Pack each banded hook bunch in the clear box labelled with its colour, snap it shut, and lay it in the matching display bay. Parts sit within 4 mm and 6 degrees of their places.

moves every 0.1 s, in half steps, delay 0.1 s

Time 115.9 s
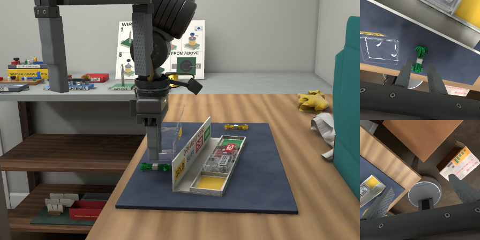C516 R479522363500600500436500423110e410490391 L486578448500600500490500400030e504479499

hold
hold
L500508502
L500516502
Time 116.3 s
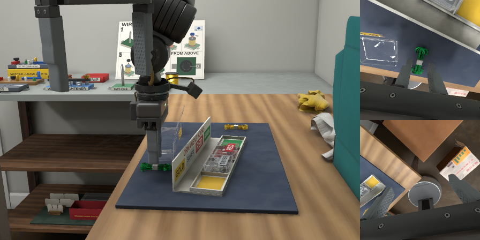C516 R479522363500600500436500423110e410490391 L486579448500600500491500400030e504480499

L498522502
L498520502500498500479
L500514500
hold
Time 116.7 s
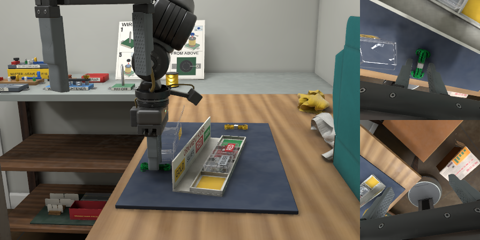C516 R479522363500600500436500423110e410490391 L486583448499600500491500400030e502482499

hold
L498496500500500500497
L500484500
L500468502500502500500
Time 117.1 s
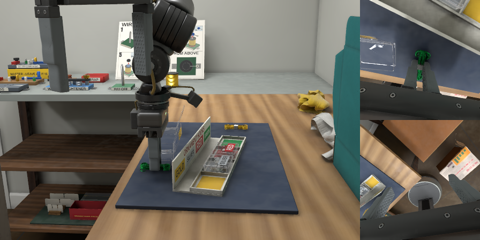C516 R479522363500600500436500423110e410490391 L486583448500600500492500400011e502482499

L502448510500508500500
L502438524500516500500
L502454552500536500500
L505480580500554500500
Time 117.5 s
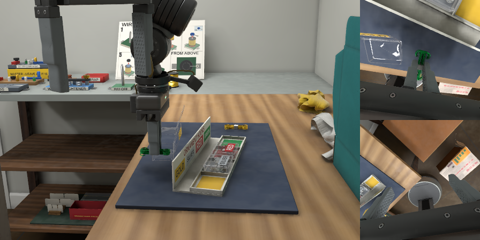C516 R479522363500600500436500423110e410490391 L486573450500600500486500401011e506477502

L506496600500566500500
L507498608500572500500
L508500610500576500500
L507500608500576500500
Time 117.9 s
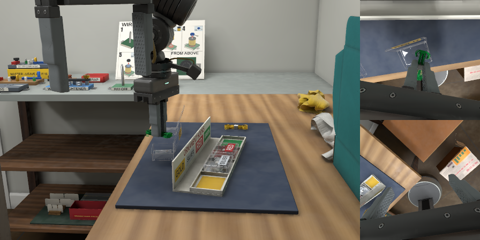C516 R479522363500600500436500423110e410490391 L488571469500600500445500417011e511472518

L506500611500576500500
L505500609500576500500e497464592
L507500608500576500500
L509502604500572500500
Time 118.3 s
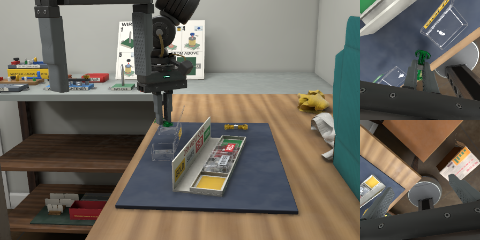C516 R479522363500600500436500423110e410490391 L489571492500600500409500458011e511466539

L505506592500562502500
L504512576500552500500
L503520542500532500500
L501526520502516500500
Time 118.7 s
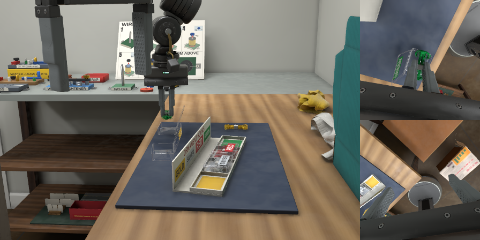C516 R479522363500600500436500423110e410490391 L491572511500600499400500502011e508460555

L500520502
hold
hold
hold
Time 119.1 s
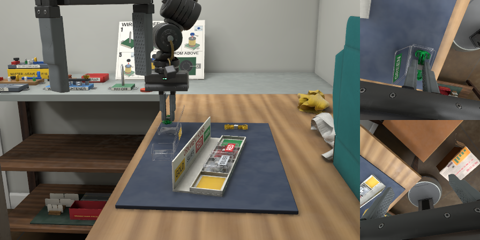C516 R479522363500600500436500423110e410490391 L491576514500600500400500509011e507461555

hold
hold
L501506504
L501512506
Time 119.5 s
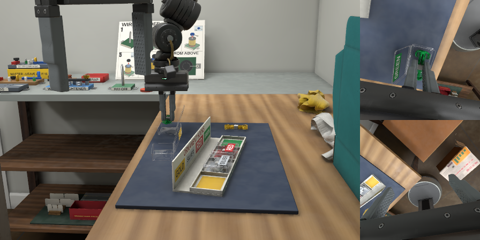C516 R479522363500600500436500423110e410490391 L491576514500600500400500509011e507461555

L499520506
L498524502
L498524500
L500520498
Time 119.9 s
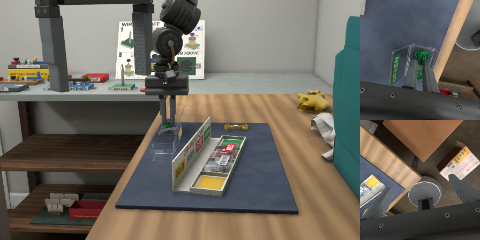C516 R479522363500600500436500423110e410490391 L491580515500600500400500509011e506463555

L500512498
hold
hold
L500500500500500500508
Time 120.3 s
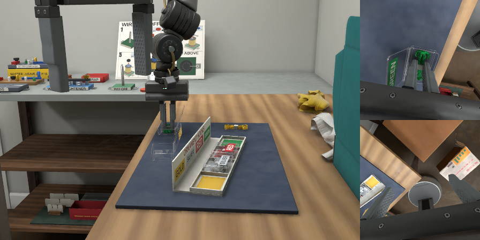C516 R479522363500600500436500423110e410490391 L491583515500600500400500509011e506465554

hold
hold
hold
L500496500
L500484500
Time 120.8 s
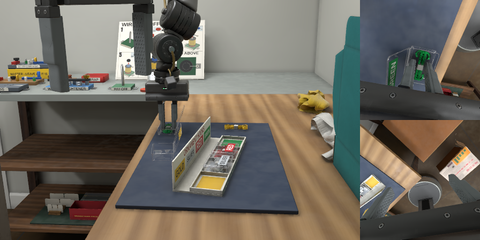C516 R479522363500600500436500423110e410490391 L491583515500600500400500509019e506465554

L500466500
L504440499
L508422499498500500481
L524426498
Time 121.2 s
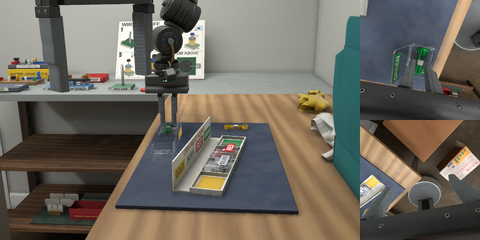C516 R479522363500600500436500423110e410490391 L491576515500600500400500509019e507461556

L540444498
L558468495e510470498
L566492495
L556512495
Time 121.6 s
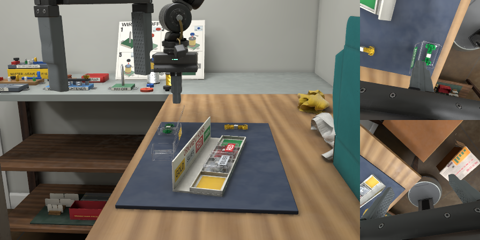C516 R479522363500600500436500423110e410490391 L499564514500600499400500509000e508452560

L534526497
L510534498
L492532501
L470518503
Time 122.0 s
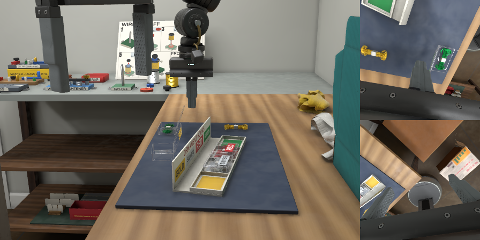C516 R479522363500600500436500423110e410490391 L507568513499600500400499509000e509454557

L452502504
L444496505
L444500505
L450514504
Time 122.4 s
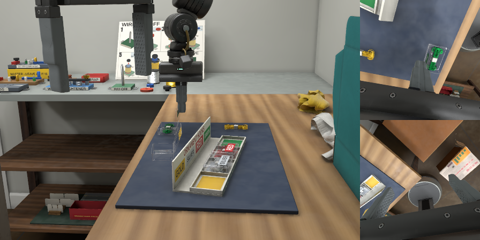C516 R479522363500600500436500423110e410490391 L499570514500600500400500509000e508456558

L458528503
L470538503
L480538503
L490532502
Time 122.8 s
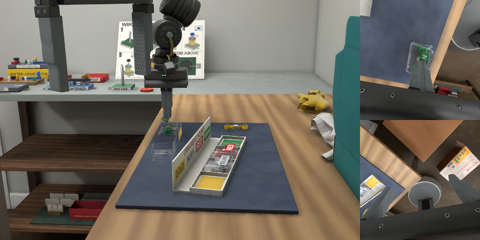C516 R479522363500600500436500423110e410490391 L490575515500600500400500509000e506461557

L496524499
L500520500
L500524500
L500522500
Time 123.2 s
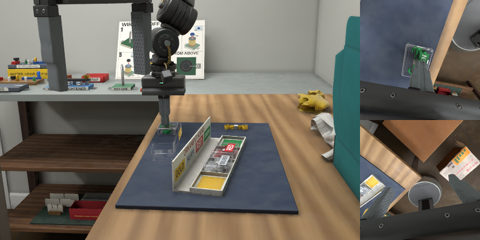C516 R479522363500600500436500423110e410490391 L489579515500600500400500509000e506463556

hold
L500522500
hold
hold
